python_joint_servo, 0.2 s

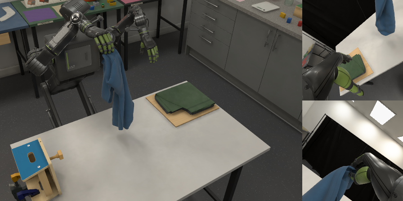R joints 113 17 -56 90 45 -90 51, 535 -16 554, 63 12 -76, 75 14 65, 3, tips 15 41 123, 22 60 126, 3 58 125, -13 52 122, -27 54 109. L joints 60 117 -28 136 107 -71 31, 287 364 282, 0 0 -100, -100 0 0, 96, tips 15 12 123, 21 -106 124, 4 -106 125, -13 -107 122, -28 -104 102. Torso joints 319. Base. Camera 1728 -628 1315, -64 46 -62, 56 83 5
right.servo_j([1.976, 0.294, -0.969, 1.572, 0.782, -1.572, 0.894])
right.gripper.move(0.003)
right.move_thumb(0.015, 0.041, 0.123)
right.move_index(0.022, 0.060, 0.126)
right.move_middle(0.003, 0.058, 0.125)
right.move_ring(-0.013, 0.052, 0.122)
right.move_little(-0.027, 0.054, 0.109)
left.servo_j([1.052, 2.050, -0.488, 2.374, 1.862, -1.237, 0.543])
left.gripper.move(0.096)
left.move_thumb(0.015, 0.012, 0.123)
left.move_index(0.021, -0.106, 0.124)
left.move_middle(0.004, -0.106, 0.125)
left.move_ring(-0.013, -0.107, 0.122)
left.move_little(-0.028, -0.104, 0.102)
torso.move(0.319)
base.move(0.000, 0.000, 0.000)

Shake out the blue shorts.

right.servo_j([1.977, 0.294, -0.968, 1.572, 0.781, -1.572, 0.895])
right.gripper.move(0.000)
right.move_thumb(0.019, 0.068, 0.110)
right.move_index(0.020, 0.042, 0.119)
right.move_middle(0.005, 0.049, 0.122)
right.move_ring(-0.013, 0.052, 0.121)
